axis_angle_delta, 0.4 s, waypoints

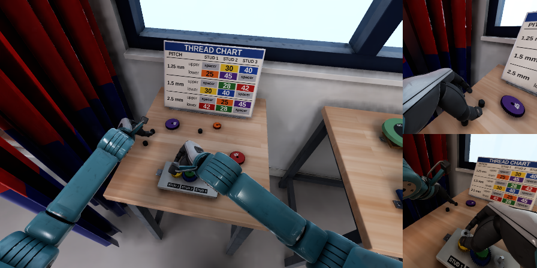R 464 49 826, 8 57 -82, 99 -15 0, 8, tips 15 29 124, 16 60 125, 7 45 62. L 637 173 799, 47 -45 -76, -69 -72 0, 25, tips 15 -19 124, 15 -75 125, 6 -43 74. Base. Head -4 50. Camera 155 -5 1331, 64 -4 -77, -7 -100 0

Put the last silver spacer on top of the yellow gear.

right position: 0.0 0.0 -0.6; rotation: 0.12 0.14 -0.98 0.7; gripper: 0.0; thumb: 0.1 0.9 -0.2; index: 0.1 -0.9 -0.3; middle: 0.0 0.0 0.0
left position: 0.1 0.0 -0.1; gripper: 2.5; thumb: 0.0 0.0 0.0; index: 0.0 0.0 -0.1; middle: 0.0 0.0 0.0
base: 0.0 0.0 0.0
